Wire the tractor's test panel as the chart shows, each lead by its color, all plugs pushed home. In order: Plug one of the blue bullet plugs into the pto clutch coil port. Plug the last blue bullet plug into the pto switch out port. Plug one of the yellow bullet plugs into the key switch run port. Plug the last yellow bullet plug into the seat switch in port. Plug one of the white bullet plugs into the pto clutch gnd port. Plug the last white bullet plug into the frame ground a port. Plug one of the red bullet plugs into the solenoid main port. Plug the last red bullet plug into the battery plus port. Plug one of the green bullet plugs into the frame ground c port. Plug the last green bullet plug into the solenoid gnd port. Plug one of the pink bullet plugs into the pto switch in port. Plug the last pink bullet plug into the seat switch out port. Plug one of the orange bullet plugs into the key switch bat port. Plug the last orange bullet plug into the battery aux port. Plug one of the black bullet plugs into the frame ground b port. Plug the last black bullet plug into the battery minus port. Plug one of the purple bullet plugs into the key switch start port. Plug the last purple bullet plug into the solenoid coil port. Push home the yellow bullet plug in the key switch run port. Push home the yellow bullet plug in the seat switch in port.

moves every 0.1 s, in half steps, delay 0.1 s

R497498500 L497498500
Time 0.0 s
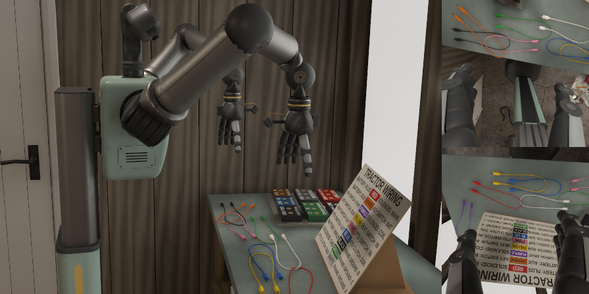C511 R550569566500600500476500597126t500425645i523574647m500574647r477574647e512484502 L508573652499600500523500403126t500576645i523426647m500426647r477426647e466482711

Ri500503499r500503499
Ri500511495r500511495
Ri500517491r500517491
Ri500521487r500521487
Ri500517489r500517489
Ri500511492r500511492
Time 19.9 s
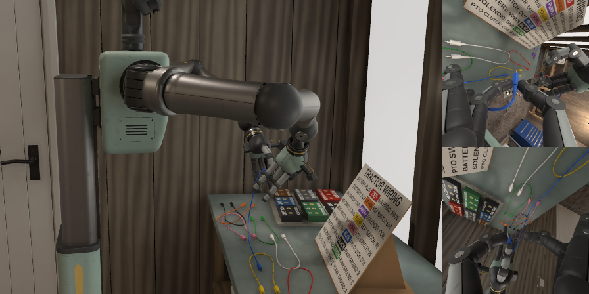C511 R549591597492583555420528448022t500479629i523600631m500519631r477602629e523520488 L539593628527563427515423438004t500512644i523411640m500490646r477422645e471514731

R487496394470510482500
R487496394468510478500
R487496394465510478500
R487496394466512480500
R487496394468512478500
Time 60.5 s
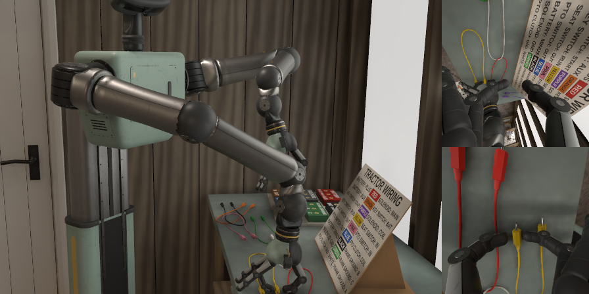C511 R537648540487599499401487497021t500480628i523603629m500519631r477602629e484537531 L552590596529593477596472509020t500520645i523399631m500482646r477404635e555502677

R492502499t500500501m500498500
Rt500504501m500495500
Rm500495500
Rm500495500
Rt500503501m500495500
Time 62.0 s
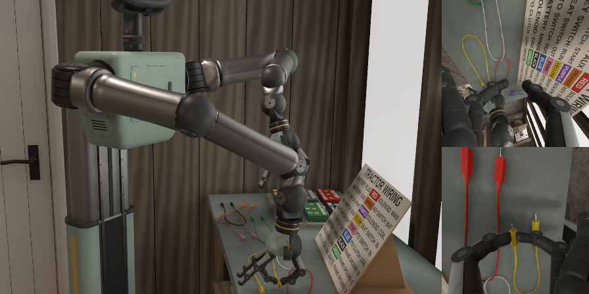C511 R537634540490599503401490498006t500485628i523594636m500508630r477593636e482529523 L554588598519593468594473478020t500520645i523399631m500482646r477404635e552505688

R503392529520508484500i500493504m500493496r500493504 L510486515492576496500
R511406551525510480500t500505498i500494504m500492496r500493504 L509488513490576492500e468520569
R516424569528512478500i500493504r500493504 L511490512486576490500e468518559
R519438580530512479500i500493504r500493504 L512490511482576488500e471518549
R522448584531510478500r500493504 L510490510480574485500
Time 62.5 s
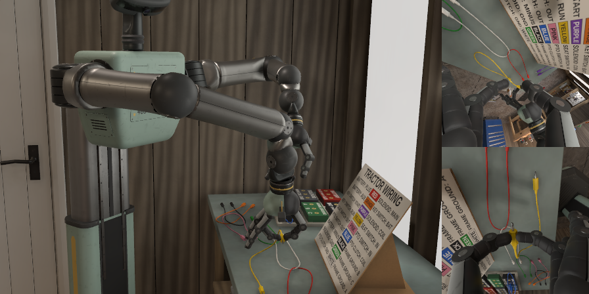C511 R541614555508597523400507507005t500485629i523585642m500508630r477584642e472520507 L557585600500588452561462431020t500520645i523399631m500482646r477404635e543511707

R524452591532510475500i500495503m500493496r500494503 L510490510479574483500
R521456590530510477500t500504498i500496502 L508492511475572481500
R523454589531510478500 L508490511471570479500
R524452593528510481500m500494497 L508490514467566477500
R524454593525508483500i500499500 L505492514464564476500
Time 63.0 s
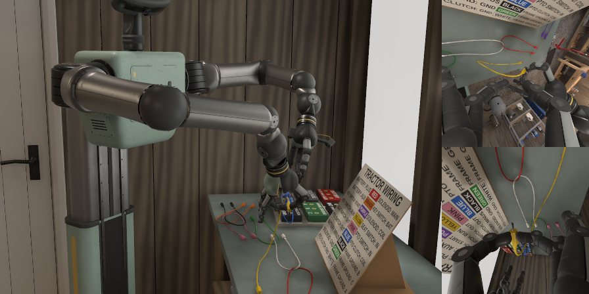C511 R550599583532582547405524521005t500485629i523579645m500508631r477579645e468527503 L560582604476574437495434425020t500520645i523399631m500482646r477404635e538515714

R518462575518504487500 L494500512461562476500
R513474550511502492500t500503499i500501499r500501499 L481512504464556476500
R504486524i500502499r500502499 L467520494477534484500
Re502498503 L458522488
R496496498502500499500i500502499m500495497r500502499 L470514492
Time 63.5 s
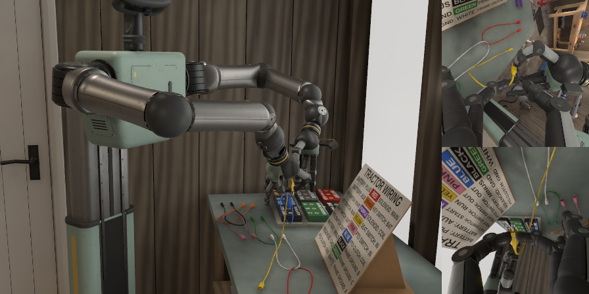C511 R553595592536577552407527524005t500485629i523580644m500508631r477580644e470529506 L554586604463564432464423447020t500520645i523399631m500482646r477404635e538517715

R496498498i500503499r500502499 L486502498
Rr500503499
Ri500503499r500503499
Ri500502499r500503499
Ri500502499r500502499
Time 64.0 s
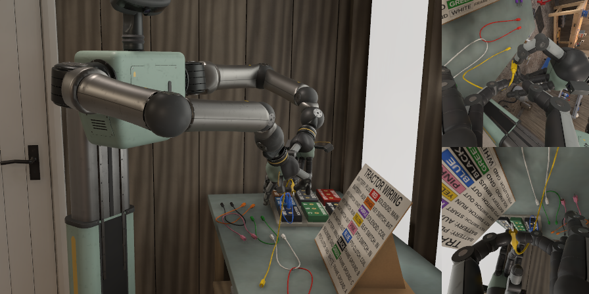C511 R553595592536577553407527524005t500485629i523584643m500508631r477584642e470529505 L553587603464564432464423447020t500520645i523399631m500482646r477404635e537517715

hold
hold
L498506494499500498500
Ri500501499m500496498r500501499 L500516486
L501524477497500500500
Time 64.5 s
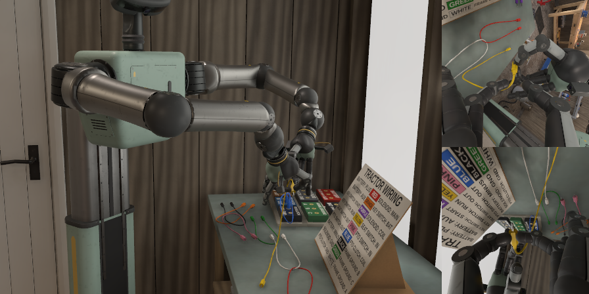C511 R553595592536577553407527525005t500485629i523585642m500508631r477585642e470529505 L553589602464564432463423448020t500520645i523399631m500482646r477404635e538518714

L501524473e521500474
Ri500501499 L498520477e520496476
L497510482
Rt500502499i500502499r500501499
Rr500502499 L497500500
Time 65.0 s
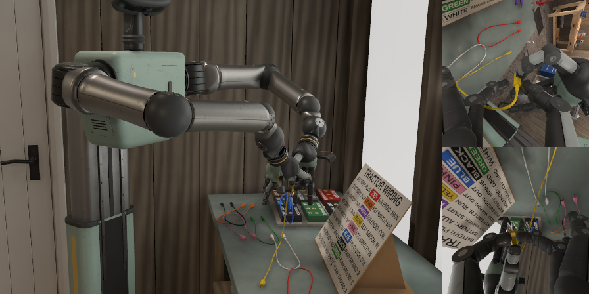C511 R553595592536577553407527525005t500485629i523586641m500508631r477586641e470529505 L553593597464563431463423448020t500520645i523399631m500482646r477404635e542518709

Ri500502499
Ri500502499r500502499
hold
Rr500501499
Rr500501499 L496498498
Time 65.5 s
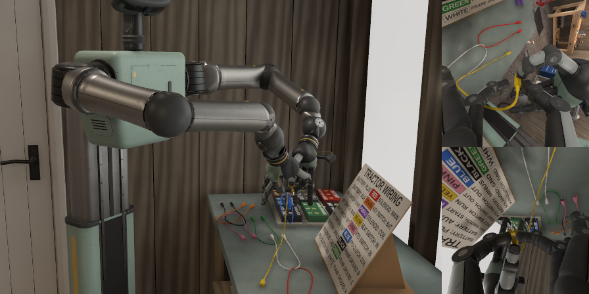C511 R553595592536577553407527524005t500485629i523589639m500508631r477588640e470529505 L553593597464563431464423448020t500520645i523399631m500482646r477404635e542518709

L495496496
hold
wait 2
L497498502t500496500i500498498m500502501r500493494
Lt500494500m500504501
hold
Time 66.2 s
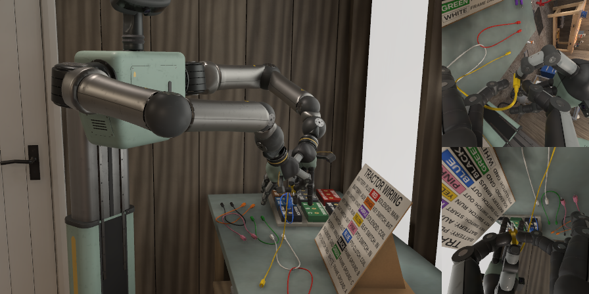C511 R553595592536577553407527525005t500485629i523589639m500508631r477589639e470529505 L553593597464563431464423448018t500519645i523400631m500483647r477402634e542518709

Lt500494500m500506500
Lt500500499m500506500
Lt500501500m500506500
Ri500501499r500501500 Lt500498499m500502499
Lt500487495i500499499m500516492r500500499
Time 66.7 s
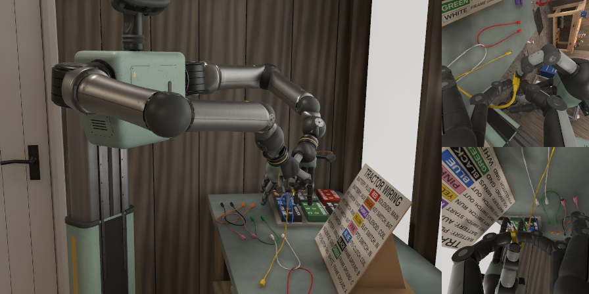C511 R553595592536577553407527525005t500485629i523589639m500508631r477589639e470529505 L553593597464563431464423448009t500516645i523400632m500489648r477399631e542518709

Ri500502499m500497498r500501499 Lt500476489i500502501m500530482r500503502
Rr500501499 Lt500470483i500505504m500539472r500506505
Lt500472484i500506505r500506505
Li500505503r500504503
Li500503502r500504502
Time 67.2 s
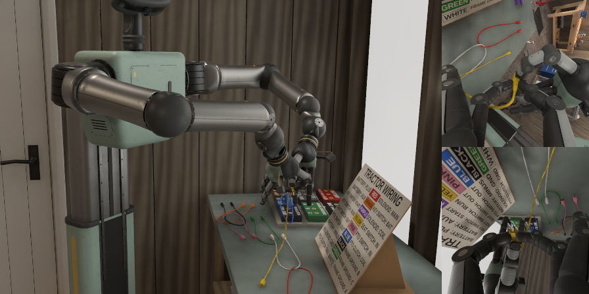C511 R553595592536577553407527524006t500485629i523591638m500509631r477591638e470529506 L553593597464563431464423448004t500512644i523408638m500490646r477407638e542518709

Rt500501499 Li500502501r500503502
Rm500499500 Li500506503r500504502
Rt500499500m500501500 Lr500506503
Li500506503r500505503
Rt500499500m500501500 Li500506503r500506503
Rt500498500m500502500 Li500506503r500505503
Rt500496500m500504500
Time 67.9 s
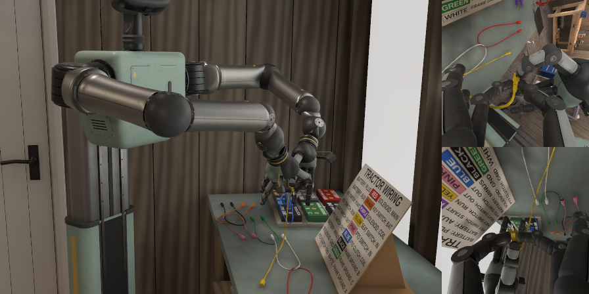C511 R553595592536577553407527525007t500484629i523591638m500509631r477591638e470529505 L553593597464563431464423448004t500512644i523418643m500490646r477417643e542518709

Rt500494500i500504497m500509500r500504498
Ri500507494r500507495
Rt500497500i500509493r500508494
Rt500499500i500507494r500507495
Ri500505496r500505496
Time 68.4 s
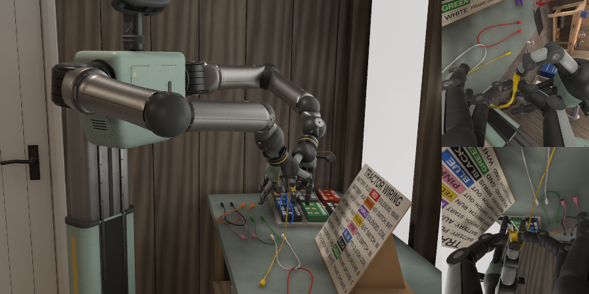C511 R553595592536577553407527525022t500479629i523599632m500518631r477598633e470529505 L553593597464563431464423448004t500512644i523421645m500490646r477420645e542518709

R495496496t500501500m500501499
R487490475r500501499
R478486447i500501499
R464488420496500505500r500502498
R453492404492502510500
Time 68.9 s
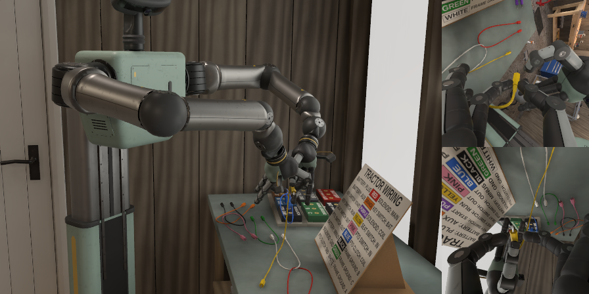C511 R548593582535578552407526524022t500480629i523602629m500519630r477601631e464527499 L553593597464563431464422448004t500512644i523421645m500490646r477420645e542518709

R448502405484502516500e471462469
R445514411479502522500e487456482
R448520419475502527500
R449524423472502529500
R451530427470502531500r500503497 L497496500
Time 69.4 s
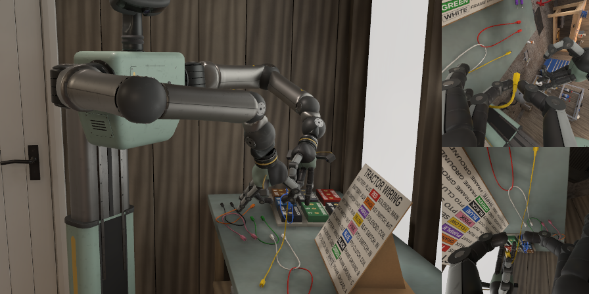C511 R536596560521590537404513523022t500480629i523603629m500519630r477601631e459517494 L553593597464563431464423448004t500512644i523421645m500490646r477420645e542518710

R452542431470502531500
R459560441471504528500
R469576456472504527500e550498548
R484594477473502524500e567508568
R494598492477502519500e564528575
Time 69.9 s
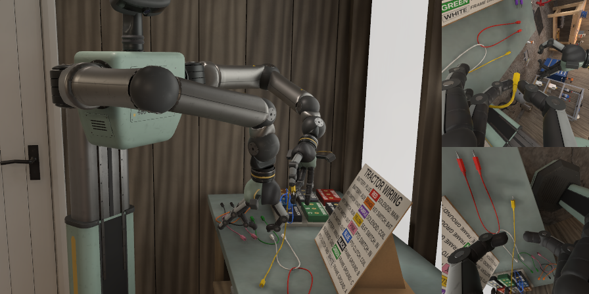C511 R525613544497599512403494525022t500480629i523603629m500519630r477601631e470516504 L553593597464563431463423448004t500512644i523421645m500490646r477420645e542518710

R496582501485502510500e544542552
R498554501493500505500
R496528498
R494508499499500498500
hold
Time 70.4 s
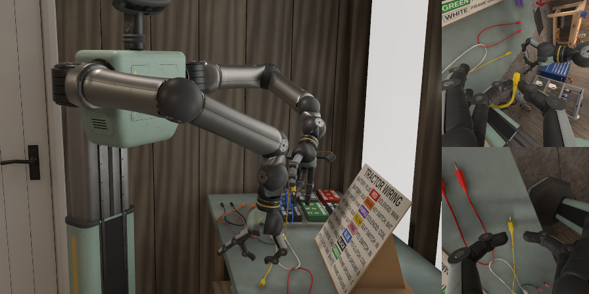C511 R525629543489599503404489527022t500480629i523603629m500519630r477601631e475522511 L553593597464563431464423448004t500512644i523421645m500490646r477420645e542517709

hold
hold
hold
R500512503 Le503510500
R501526509
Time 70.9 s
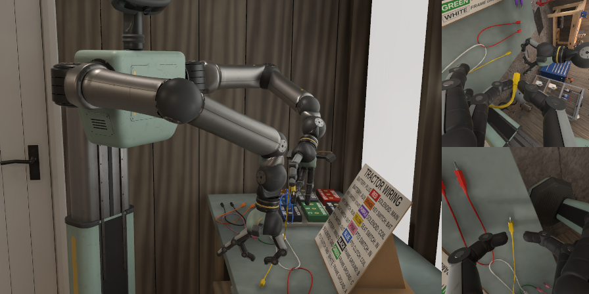C511 R525630544489599503404489527022t500480629i523603629m500519630r477601631e476524512 L553593597464563431463423448004t500512644i523421645m500490646r477420645e542518710

R503542515500502500500
R508550519
R506558515
R504556509
R498544504
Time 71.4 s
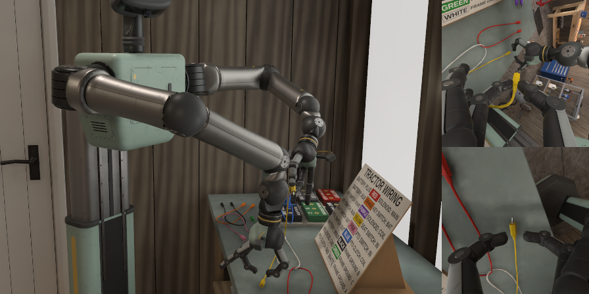C511 R527643548489599503405488528022t500480629i523603629m500519630r477601631e479534518 L553593597464563431464423448004t500512644i523421645m500490646r477420645e542519710

R497528502
R497514500
hold
Rt500499501
Rt500498501
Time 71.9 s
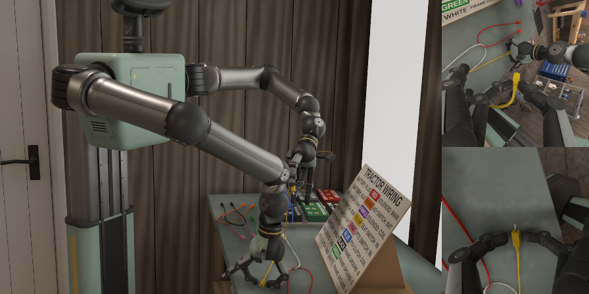C511 R528648548490599503405489528021t500481628i523603629m500519630r477601631e479536520 L553593597464563431464423448004t500512644i523421645m500490646r477420645e542519710

Rt500500501m500499500r500502498
Rt500503501m500495500
hold
Rt500503501m500495500
Rt500503501m500495500
Rm500495500 Lt500474486i500501500m500540472
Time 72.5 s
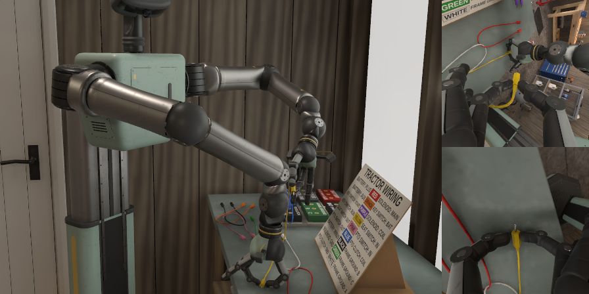C511 R528648548490599503405489528012t500484628i523603629m500514630r477600632e479536520 L553593597464563431464423448004t500512644i523421645m500490646r477420645e542519710

Rt500502501
Rt500500501m500500501
Rt500499500i500499501m500497498r500502498
Rt500501499i500496503m500495497r500499500
R493498500i500495504r500498502 L500498503
R494480499t500502500i500494505m500495498r500498502 L513500518505494504500
R497458500t500503500r500499501 L528502537511486512500
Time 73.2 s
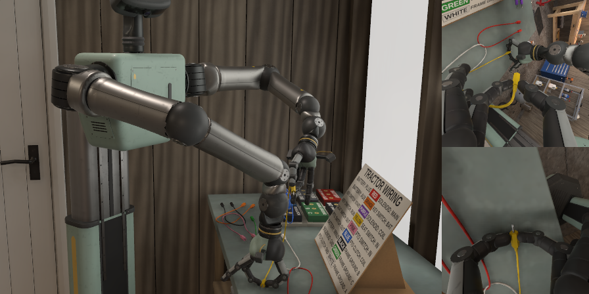C511 R528648548489599503405489528007t500485628i523599632m500510629r477596635e479535519 L554593598464563431464423448004t500512644i523422645m500490646r477420645e541519710

R497432500503500498500t500503499i500495504r500499501 L539504553517476517500
R498418504507500495500t500504498i500493505m500496498r500498502 L547504565523466523500
R501414512510498493500t500505498i500493504m500494498r500497502 L550504565525460526500
R506420525511498492500i500493504m500493497r500496503 L548504562527458528500
R514436541514498488500t500505498i500493504r500495503 L544506560527456528500
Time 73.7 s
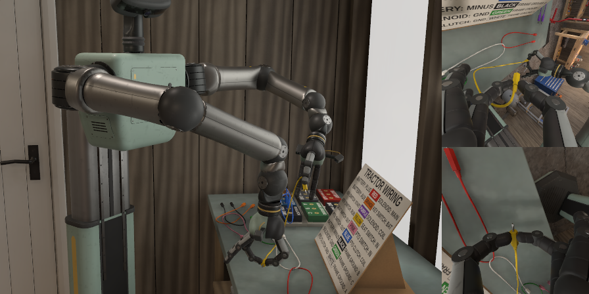C511 R529626551495599509404492526005t500486628i523589639m500509630r477593637e475524511 L568595615471570435502433426004t500512644i523422645m500490646r477420645e537519715

R523452557515498487500t500506497i500495503m500492496r500495504 L544506557527454528500
R527466567515498487500i500495503e506492508 L543506555525454526500
R526476572517498486500t500505497i500495503r500495503 L542504554525452526500
R526484572517498483500i500495503m500493496r500498501 L539504553525450526500
R526488572517498483500t500504498i500495503 L539504553523448526500
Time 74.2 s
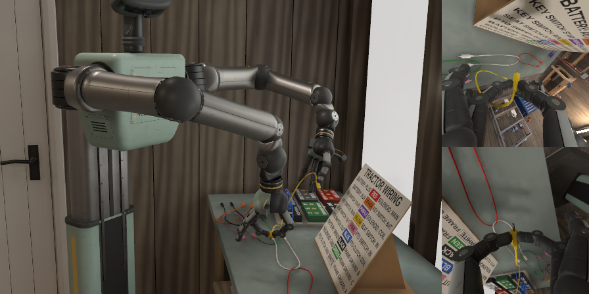C511 R536618567506597522403500524005t500486629i523582643m500509631r477587641e475523511 L579597629479578441546455424004t500512644i523422645m500490646r477420645e536519717

R525488571517498483500m500493497r500498501 L538504551522448524500
R526488572517498483500 L539504553520446522500
R526488572516498481500m500494497r500497502 L539504553519446521500
R526488572516498481500 L539504553519446521500t500473485
R526490572517498483500t500503498i500501499m500495497r500499500 L542504554516446520500e508492490
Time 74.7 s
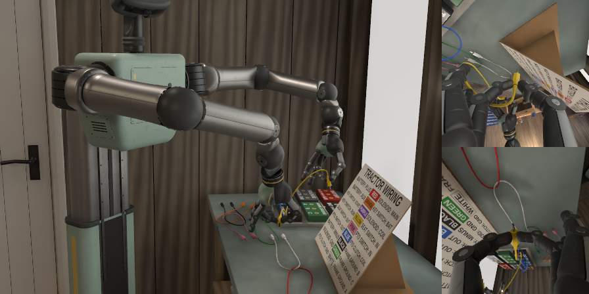C511 R545615589522590538404514523005t500486629i523578645m500509631r477584643e476529513 L592599645490586449589485456004t500512644i523422645m500490646r477420645e535519717

R529490573517498483500i500503498r500502498 L543506555515446519500e509492489
R527488574515498483500i500505498 L543506555514446517500e510494490
R525488575513500484500i500505497m500496498r500501499 L546510558514446517500
R528486575512500486500i500504498 L546520558512450514500
R527488574511500488500i500503498r500501500 L542538556511452512500
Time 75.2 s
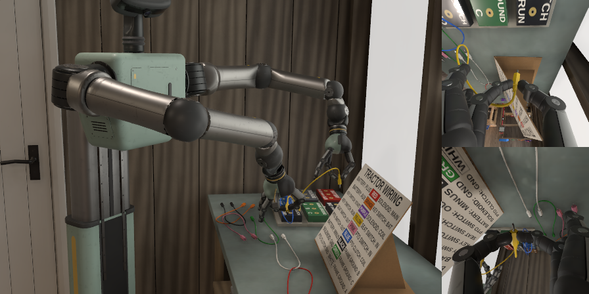C511 R553612610533580550406524524005t500486629i523583643m500509631r477585642e480536521 L606603661498591458600504504004t500512644i523422645m500490646r477420645e537518715

R520490557508500490500 L529566538508460509500
R512494538505500494500i500502499r500501499 L515588519506472505500
R505494518i500502499 L503580508502486503500
L498556501
L494526499
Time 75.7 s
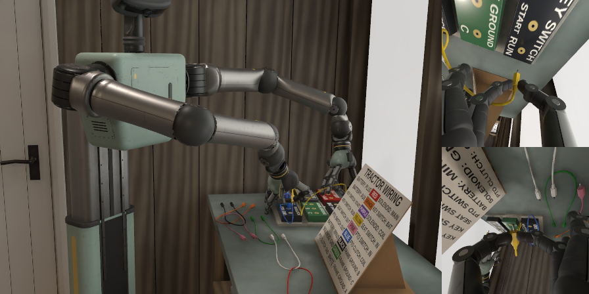C511 R558611619537577553407527525005t500486629i523586641m500509631r477586641e482538527 L611622667502592462596509526004t500512644i523422645m500490646r477420645e541523710

L494506499500500497500
hold
hold
L496498498
hold
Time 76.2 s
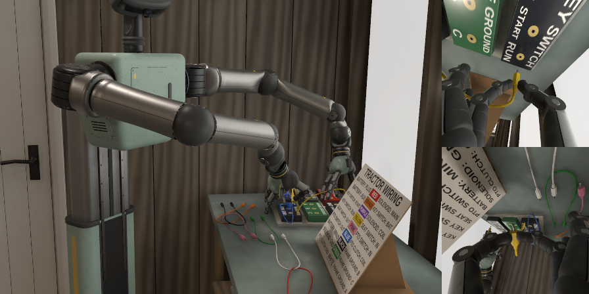C511 R557611619537577553407527525005t500486629i523586641m500509631r477586641e482538526 L611624667503592462596508526004t500512644i523422645m500490646r477420645e541523711

hold
R496498498 L496496498
L496496498
hold
hold
L498502504501500502500
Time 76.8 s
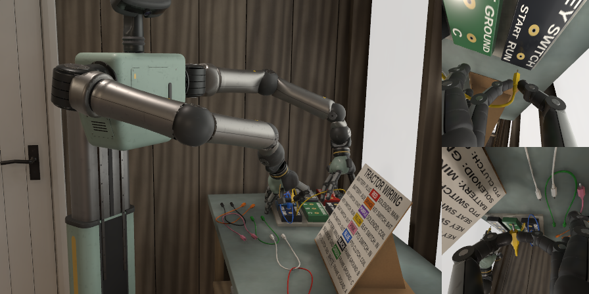C511 R557611619537577553407527525005t500486629i523586641m500509631r477586641e482538526 L611624667502592462596508526004t500512644i523422645m500490646r477420645e541523711

L497508509504500502500
L496512515505500504500
L494514519505500504500
L495512513504500502500
L496508505
